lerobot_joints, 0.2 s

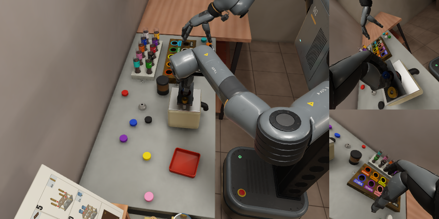R joints 45 99 -68 140 38 -51 79, 490 -261 996, 1 0 -100, 100 -1 1, 96, tips 17 -13 122, 29 106 123, 6 107 125, -18 107 121. L joints 68 63 -72 115 99 -49 -26, 508 48 983, 0 2 -100, -9 100 2, 25, tips 17 -26 124, 25 -67 125, 6 -67 124, -13 -40 66. Torso joints 705. Base. Camera 472 717 1642, 12 -64 -76, -99 -16 -2
{"right_j1.pos": 45.0, "right_j2.pos": 99.3, "right_j3.pos": -68.1, "right_j4.pos": 140.3, "right_j5.pos": 37.5, "right_j6.pos": -50.6, "right_j7.pos": 78.9, "right_grip.pos": 100, "right_thumb_x.pos": 16.9, "right_thumb_y.pos": -12.7, "right_thumb_z.pos": 121.9, "right_index_x.pos": 29.1, "right_index_y.pos": 106.0, "right_index_z.pos": 123.5, "right_middle_x.pos": 5.6, "right_middle_y.pos": 107.0, "right_middle_z.pos": 124.6, "right_ring_x.pos": -18.0, "right_ring_y.pos": 106.8, "right_ring_z.pos": 121.1, "left_j1.pos": 67.9, "left_j2.pos": 62.7, "left_j3.pos": -71.9, "left_j4.pos": 114.8, "left_j5.pos": 98.7, "left_j6.pos": -49.1, "left_j7.pos": -25.5, "left_grip.pos": 26, "left_thumb_x.pos": 16.6, "left_thumb_y.pos": -25.6, "left_thumb_z.pos": 123.6, "left_index_x.pos": 25.4, "left_index_y.pos": -67.3, "left_index_z.pos": 124.6, "left_middle_x.pos": 5.6, "left_middle_y.pos": -67.3, "left_middle_z.pos": 124.2, "left_ring_x.pos": -13.1, "left_ring_y.pos": -39.9, "left_ring_z.pos": 65.9, "t1.pos": 704.9, "forward.pos": 0.0, "left.pos": 0.0, "turn_left.pos": 0.0}

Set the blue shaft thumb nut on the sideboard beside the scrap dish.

{"right_j1.pos": 45.0, "right_j2.pos": 99.4, "right_j3.pos": -68.1, "right_j4.pos": 140.2, "right_j5.pos": 37.6, "right_j6.pos": -50.5, "right_j7.pos": 78.8, "right_grip.pos": 100, "right_thumb_x.pos": 16.8, "right_thumb_y.pos": -12.7, "right_thumb_z.pos": 121.9, "right_index_x.pos": 29.1, "right_index_y.pos": 105.9, "right_index_z.pos": 123.5, "right_middle_x.pos": 5.6, "right_middle_y.pos": 107.0, "right_middle_z.pos": 124.6, "right_ring_x.pos": -18.0, "right_ring_y.pos": 106.8, "right_ring_z.pos": 121.1, "left_j1.pos": 68.6, "left_j2.pos": 54.6, "left_j3.pos": -67.2, "left_j4.pos": 102.3, "left_j5.pos": 113.6, "left_j6.pos": -65.7, "left_j7.pos": -56.4, "left_grip.pos": 26, "left_thumb_x.pos": 16.5, "left_thumb_y.pos": -25.1, "left_thumb_z.pos": 124.0, "left_index_x.pos": 25.3, "left_index_y.pos": -67.0, "left_index_z.pos": 124.6, "left_middle_x.pos": 5.6, "left_middle_y.pos": -67.4, "left_middle_z.pos": 124.1, "left_ring_x.pos": -13.3, "left_ring_y.pos": -39.8, "left_ring_z.pos": 66.0, "t1.pos": 704.8, "forward.pos": 0.0, "left.pos": 0.0, "turn_left.pos": 0.0}
